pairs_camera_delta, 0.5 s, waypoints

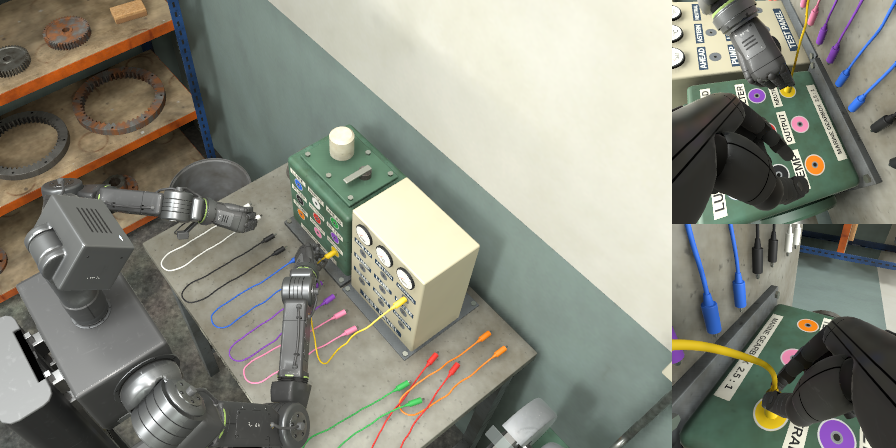R -33 87 1641, 65 -8 75, -62 -63 47, 0, tips 14 31 104, 14 47 105, 5 38 54, -9 35 48, -18 35 43. L -217 -11 1624, 39 -13 91, -86 -41 31, 8, tips 13 -24 105, 13 -54 105, 5 -36 62, -8 -34 56, -18 -32 50. Base. Camera 1464, -1 -59 -81

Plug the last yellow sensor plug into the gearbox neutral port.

R: position x=+7 y=-3 z=+3 rotation rx=+1.2 ry=+0.7 rz=-0.5 thumb thumb_x=-1 thumb_y=+8 thumb_z=-3 index index_x=+1 index_y=-8 index_z=-3 middle middle_x=+0 middle_y=+0 middle_z=+0 ring ring_x=+0 ring_y=+0 ring_z=+0 little little_x=+0 little_y=+0 little_z=+0 | L: position x=+0 y=+0 z=+1 rotation rx=+0.0 ry=-0.1 rz=+0.1 grip=-1 thumb thumb_x=+0 thumb_y=-1 thumb_z=+0 index index_x=+0 index_y=+0 index_z=+0 middle middle_x=+0 middle_y=+0 middle_z=+0 ring ring_x=+0 ring_y=+0 ring_z=+1 little little_x=+0 little_y=+0 little_z=+0 | base forward=+0 left=+0 turn_left=+0.0
